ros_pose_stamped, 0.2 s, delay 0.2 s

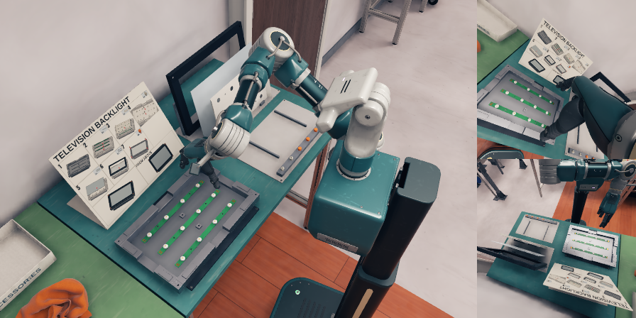R 425 91 309, -2 -1 -100, 97 -26 -1, 96, tips 15 -13 123, 23 105 124, 6 106 125, -10 40 66, -21 39 60. Base. Camera 29 692 1205, 27 -59 -76, -91 -42 -1
pose: {position: {x: 0.4248, y: 0.0913, z: 0.3087}, orientation: {x: -0.793, y: -0.609, z: 0.011, w: 0.000}}
gripper: {position: 0.0960}
thumb: {thumb_x: 0.0154, thumb_y: -0.0125, thumb_z: 0.1228}
index: {index_x: 0.0234, index_y: 0.1054, index_z: 0.1244}
middle: {middle_x: 0.0062, middle_y: 0.1065, middle_z: 0.1249}
ring: {ring_x: -0.0102, ring_y: 0.0401, ring_z: 0.0657}
little: {little_x: -0.0212, little_y: 0.0388, little_z: 0.0600}
base: {forward: 0.0000, left: 0.0000, turn_left: 0.000}

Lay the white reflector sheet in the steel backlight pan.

pose: {position: {x: 0.4285, y: 0.0539, z: 0.3040}, orientation: {x: -0.793, y: -0.609, z: 0.016, w: 0.008}}
gripper: {position: 0.0705}
thumb: {thumb_x: 0.0149, thumb_y: 0.0076, thumb_z: 0.1242}
index: {index_x: 0.0233, index_y: 0.0908, index_z: 0.1252}
middle: {middle_x: 0.0061, middle_y: 0.0907, middle_z: 0.1251}
ring: {ring_x: -0.0103, ring_y: 0.0400, ring_z: 0.0654}
little: {little_x: -0.0208, little_y: 0.0397, little_z: 0.0590}
base: {forward: 0.0000, left: -0.0001, turn_left: 0.000}
